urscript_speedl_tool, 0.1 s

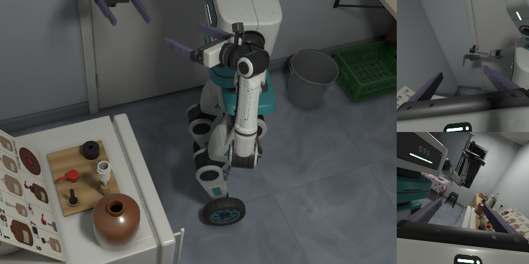R -114 1248 1424, 52 7 -85, -80 -30 -52, 128. L 67 1061 1162, -67 29 68, 73 12 67, 128. Base. Camera 1522, 8 79 60, 100 -10 0

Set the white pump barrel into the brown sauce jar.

speedl(in_tool([0.000, 0.000, 0.000, 0.00, 0.00, 0.00]), a=5) # right
rq_move(0) # right
speedl(in_tool([0.000, 0.000, 0.000, 0.00, 0.00, 0.00]), a=5) # left
rq_move(0) # left
set_base([0.220, 0.005, 0.35])
